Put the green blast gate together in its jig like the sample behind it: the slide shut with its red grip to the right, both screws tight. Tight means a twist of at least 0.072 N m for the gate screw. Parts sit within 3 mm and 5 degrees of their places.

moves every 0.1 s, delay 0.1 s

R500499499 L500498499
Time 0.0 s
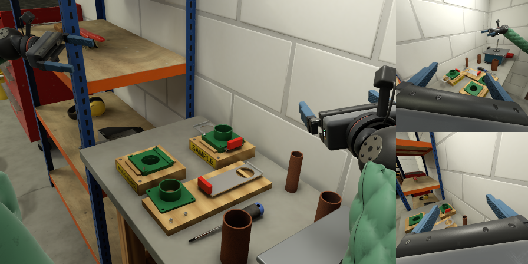C527 R562558395500507600598480501110e517624246 L424567483598507480478532408110e266599435

L500498499
R501499500 B499500500
R501499501 B498499500
R501498501 B496499500
R502498502 B495499500
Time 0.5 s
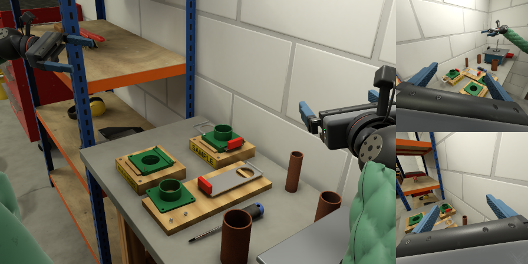C527 R562558395500507600598480501110e518624246 L424567483598507480478532408110e265599435

R503499503 B494498500
R504499505 B493498500
R505499506 B491498500
R505498507 B491498500
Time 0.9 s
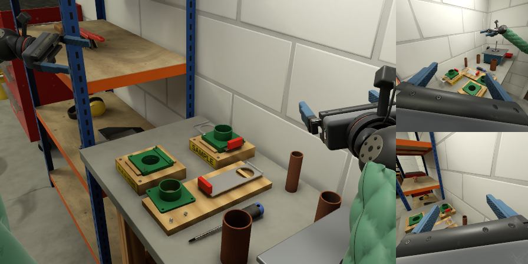C527 R562558395500507600598480501110e518624246 L422566480598507480478532408110e264599433

R505499507 B490497500
R507499508 B489497500
R507499509 B487496500
R506498509 B487496500
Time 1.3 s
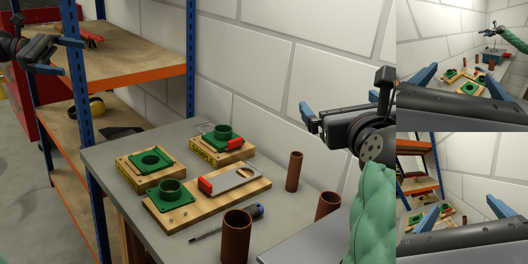C527 R562558395500507600598480501110e518624246 L420566476598507480478532408110e261599428

R507499510 B486496500
R508499511 B485497500
R508499512 B485496499
R508498512 B485496499
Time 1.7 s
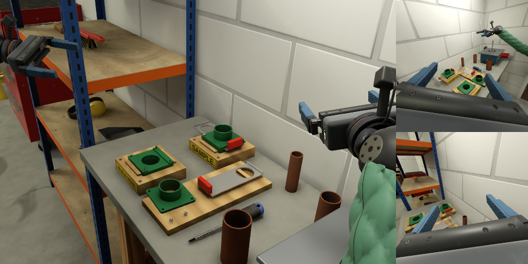C527 R562558395500507600598480501110e517624246 L417566471598507480478532408110e258599424

R510499512 B484496500
R510499513 B483495500
R509498512 B483495500
R509499512 B482495500
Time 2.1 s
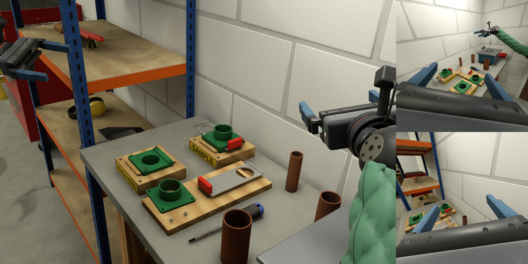C527 R563558395500507600598480501110e516624246 L413567466598507479478532408110e255599418

R509499513 B482496500
R509499513 B483496500
R510498514 B483495500
R510499514 B483495500
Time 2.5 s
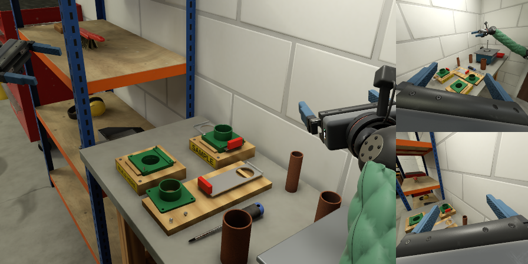C527 R562558394500507600598480501110e515623246 L409566459598507479478532408110e251599412

R509498513 B482495500
R509499511 B483496500
R508498512 B484496500
R508498512 B485496500
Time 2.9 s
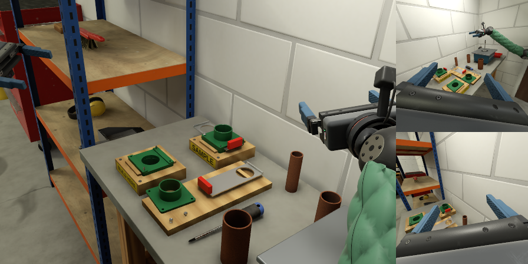C527 R562558394500507600598480501110e514623246 L405566453598507479478532408110e247599406

R509500512 B485496500
R509499510 B485496500
R507499510 B486496500
R506498509 B487496500
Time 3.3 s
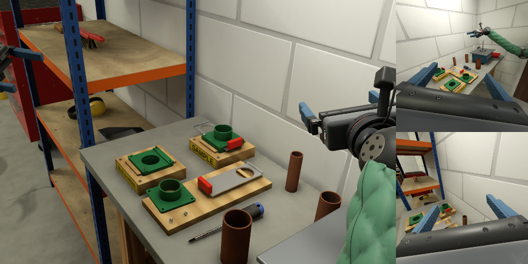C527 R562558394500507600598480501110e512622246 L402567448598507479478532408110e244599401

R507498509 B487497499
R507499508 B488497499
R505499507 B490497500
R505499506 B491497500
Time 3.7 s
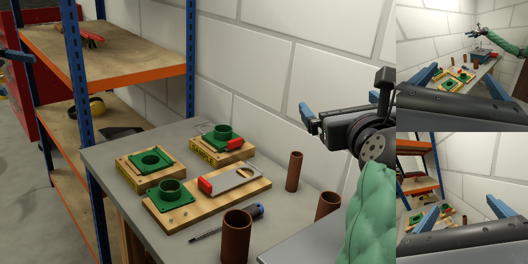C527 R562558394500507600598480501110e511621246 L399566443598507479478532408110e240599395

R505499506 B492498500
R504498504 B493498500
R503498504 B494499500
R502498502 B495499500
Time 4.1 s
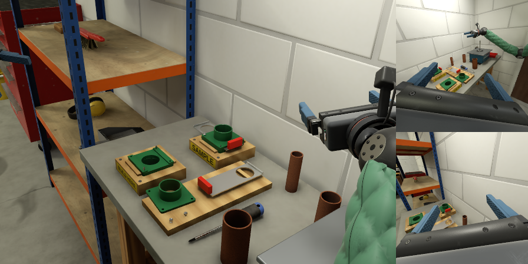C527 R562558394500507600598480501110e510620246 L398567441598507479478532408110e239599393

R501498501 B496499500
R501499500
R501499499
hold
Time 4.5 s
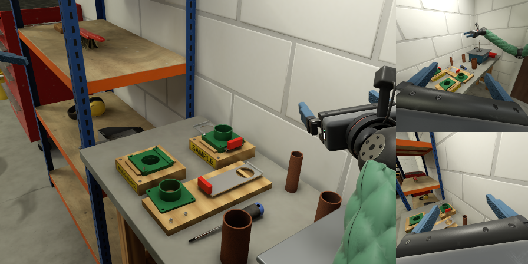C527 R562558394501507600598480501110e509620246 L397566439598507479478532408110e238599392

hold
hold
hold
L500499500501499500460
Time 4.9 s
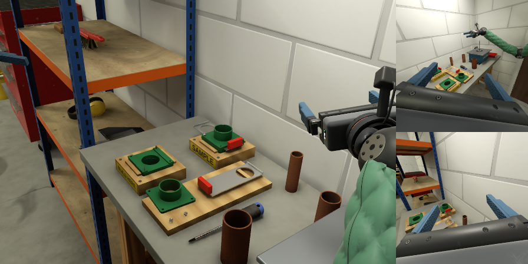C527 R562558394501507600598480501110e509620246 L397567440598507479478532408110e238599392

L502500503504498500460
L508504514511495499460
L514508525519492498500
R500499499 L519511536526488497500
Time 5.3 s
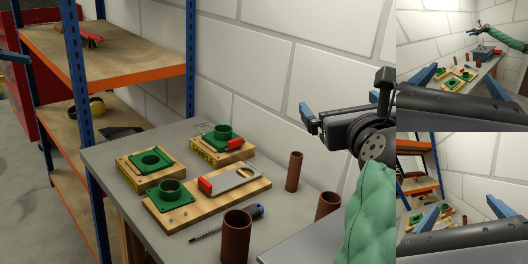C527 R562558394501507600598480501110e509620246 L400569445599508487484545412110e240601394

L522512543532485497500
L522511545535485497460
L521508543536485498466
L521505540536485499500
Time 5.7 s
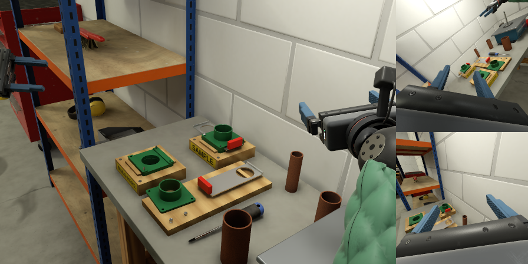C527 R562558394501507600598480501110e509620246 L408573462600506507500577436045e247605398

L522501537537485499500
L521499533537486500500
L521496530538487501500
L522494526538487501500
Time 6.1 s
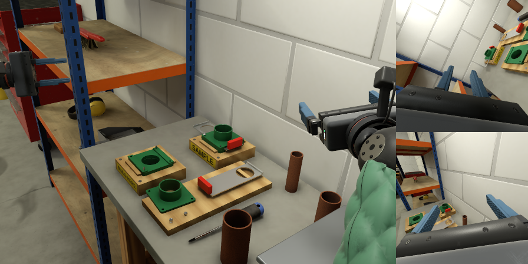C527 R562558394501507600598480501110e509620246 L417574477596496527508598485040e256611403

L522491521537488501500
L523489517538488502500
L523487514538488502500
L524486508537489502500
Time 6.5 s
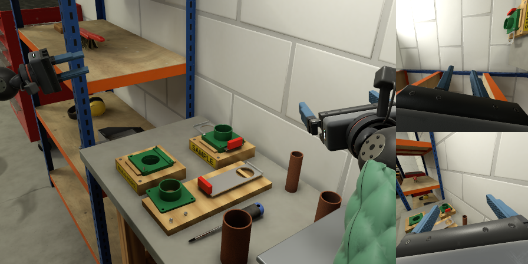C527 R562558394501507600598480501110e509620246 L427570487590479538502589545040e271617409

L524485504537490502500
L525484499538490502500
L526484495537490502500
L527485491537490502500
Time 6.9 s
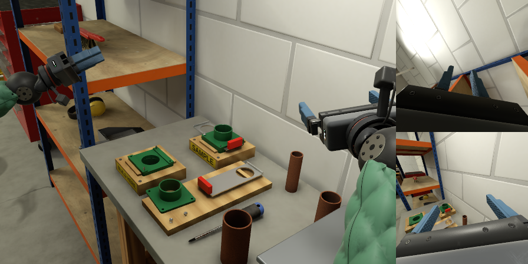C527 R562558394501507600598480501110e509620246 L436566488586464536491559580040e278618415

L528484487538491502500
L528486483537492501500
L529486480537492500500
L530488476538492500500
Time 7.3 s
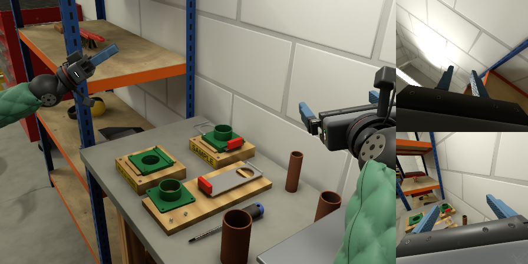C527 R562558394501507600598480501110e509620246 L448560483583450524478510597040e289619421

L530489473539493500500
L529493470538494499500
L530495469538495499500
L530498466538495498500
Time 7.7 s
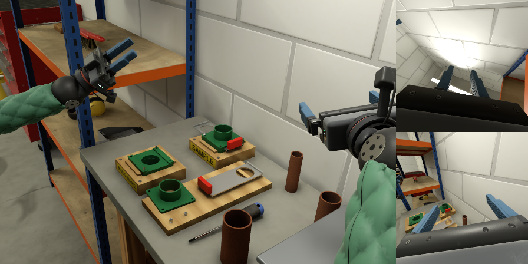C527 R562558394501507600598480501110e509620245 L461557472582442502468458585040e299618428

L529501466538496498500
L529505463538497497500
L528507463539498497500
L528512463539499496500
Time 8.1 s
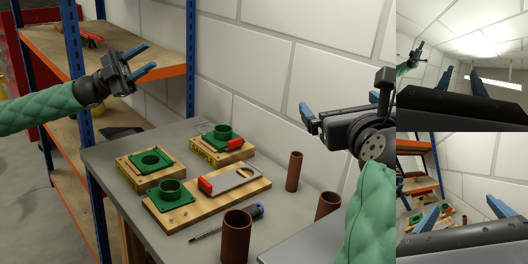C527 R562558394501507600598480501110e509620245 L474558459581446476462422549040e310614435

L527515465539500496500
L525519466538501496500
L524521466539502495500
L522525470539504495500
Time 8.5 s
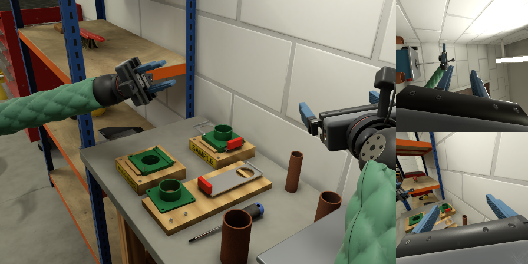C527 R562558394501507600598480501110e509620245 L485566444578462450457410501040e320609442

L520528473538505495500
L518531477539506495500
L517533479538508495500
L515535485538509496500
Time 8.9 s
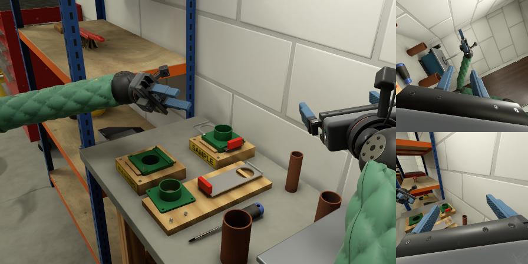C527 R562558394501507600598480501110e509620245 L494579434571490431449426457040e330603449

L512536490537510497500
L510536496537512497500
L509537500538513497500
L506537506536514498500
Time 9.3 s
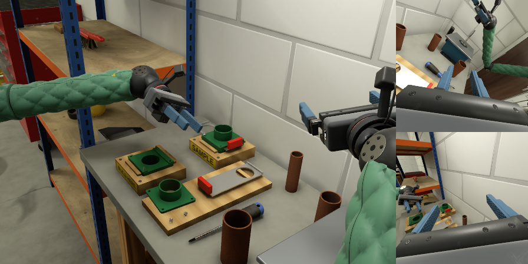C527 R562558394501507600598480501110e509620245 L500594431560526424437458435040e340594455

L504535512535515500500
L503533515534515501500
L503533516531514501500
L503533509522510501500
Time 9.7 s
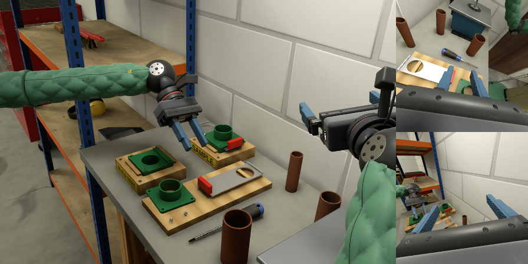C527 R562558394501507600598480501110e509620245 L502612437544564437421494439040e352582461

L504530501513506501500
L504527495507503500500
L504520493
L502515494
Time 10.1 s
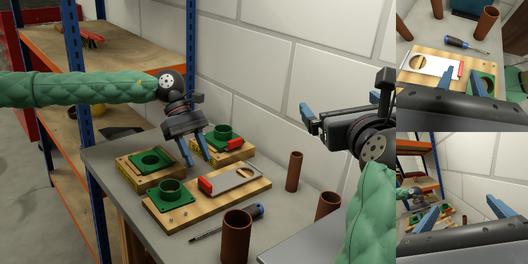C527 R562558394501507600598480501110e509620245 L504622437540572443418501443040e355583460

L501507496
hold
L500499499
hold
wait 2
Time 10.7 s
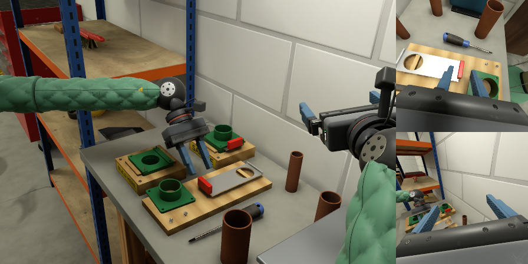C527 R562558394501507600598480501110e509620245 L505626435540572443418500443040e356585459

hold
hold
L498497499
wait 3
L500500499
L501503497
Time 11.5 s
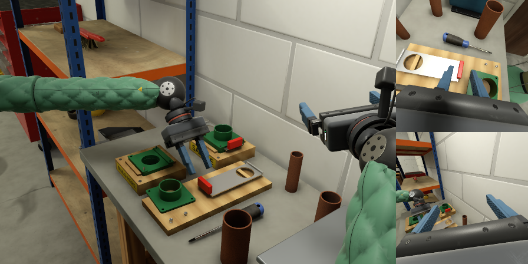C527 R562558394501507600598480501110e509620245 L504625435540572443418500443040e356585459

L503509493
L506515490
L507517489
L505515490
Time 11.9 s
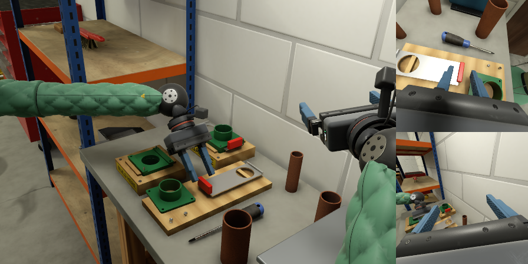C527 R562558394501507600598480501110e509620245 L507631432540572443418500443040e358587457

L502509493
L501503496
L500500499
hold
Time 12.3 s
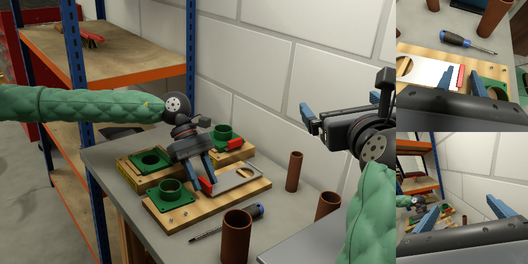C527 R562558394501507600598480501110e509620245 L508634430540572443418500443040e359589456

hold
L499498500500500500460
hold
hold
hold
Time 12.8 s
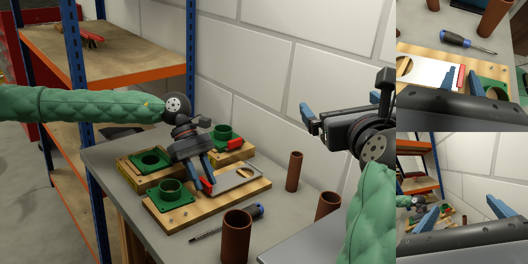C527 R563558394501507600598480501110e509620245 L508634430540572443418500443012e359589456

hold
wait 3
L499497499500499500500
L499495499
L499488500500499500500
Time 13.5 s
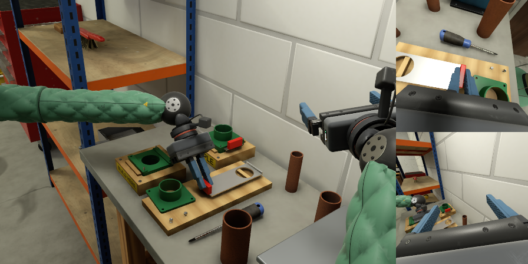C527 R563558394501507600598480501110e509620245 L508634430540572443418500442011e359589456

L499480500500498500500
L499473500500496500500
L496471499500494500500e498489507
L490474499500490500500
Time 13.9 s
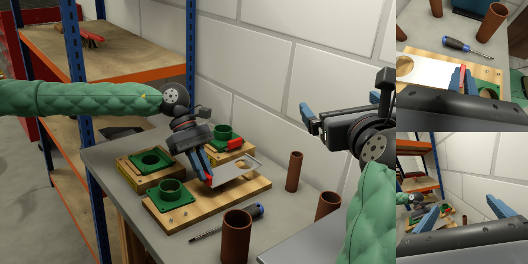C527 R562558394501507600598480501110e509620245 L508626430542572445421500439011e358586457

L485479498500486500500
L481485498500483501500
L480487499500481501500
L481492502500480501500
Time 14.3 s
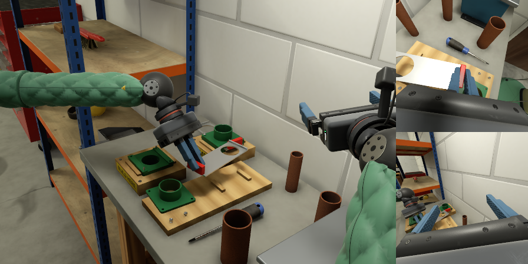C527 R562558394500507600598480501110e509620245 L501618430553573457438499422011e345581462

L483495505500480501500
L486497508500481501500
L487498509500480502500
L486498510500480502500
